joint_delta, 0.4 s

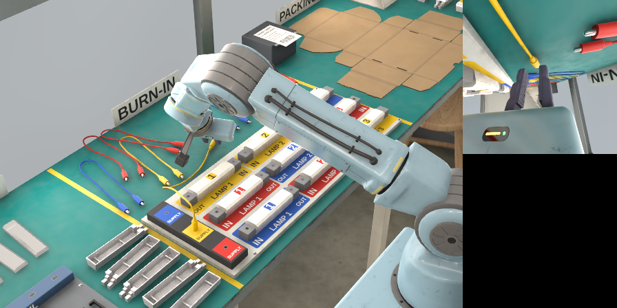R joints -18 62 -34 83 -9 32 63, 701 -112 831, 21 -49 -85, 92 40 0, 21. Torso joints 518. Base. Camera -180 798 1750, 53 -59 -61, -77 -64 -4

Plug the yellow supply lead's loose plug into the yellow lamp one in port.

R498519496498506481513500 B500500500
